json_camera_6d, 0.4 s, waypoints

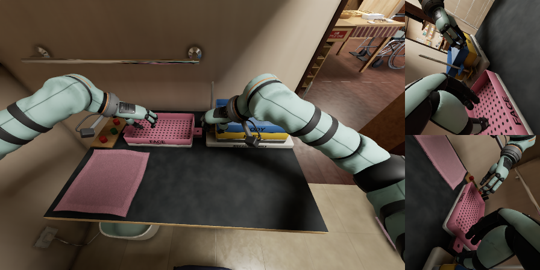R 36 -16 465, 4 40 92, -96 -25 15, 24, tips 13 21 105, 18 57 105, 4 58 105. L -187 -31 493, 4 40 92, -98 20 -5, 24, tips 13 -21 104, 18 -58 105, 3 -58 105. Base. Head 3 32. Camera 470, -1 -66 -75
{"right": {"position": [0.036, -0.016, 0.465], "rotation": [-0.290, 0.882, -0.372, -0.956, -0.252, 0.148], "gripper": 0.024, "thumb": [0.013, 0.021, 0.105], "index": [0.018, 0.057, 0.105], "middle": [0.004, 0.058, 0.105]}, "left": {"position": [-0.187, -0.031, 0.493], "rotation": [0.201, 0.897, -0.395, -0.979, 0.199, -0.047], "gripper": 0.024, "thumb": [0.013, -0.021, 0.104], "index": [0.018, -0.058, 0.105], "middle": [0.003, -0.058, 0.105]}, "base": [0.000, 0.000, 0.000], "head": [0.054, 0.559]}

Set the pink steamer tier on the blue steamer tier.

{"right": {"position": [-0.034, -0.020, 0.517], "rotation": [-0.067, 0.918, -0.391, -0.997, -0.048, 0.058], "gripper": 0.024, "thumb": [0.013, 0.021, 0.105], "index": [0.018, 0.057, 0.105], "middle": [0.004, 0.058, 0.105]}, "left": {"position": [-0.278, -0.030, 0.538], "rotation": [-0.023, 0.918, -0.395, -0.999, -0.009, 0.037], "gripper": 0.024, "thumb": [0.013, -0.021, 0.104], "index": [0.018, -0.058, 0.105], "middle": [0.003, -0.058, 0.105]}, "base": [0.000, 0.000, 0.000], "head": [0.054, 0.557]}
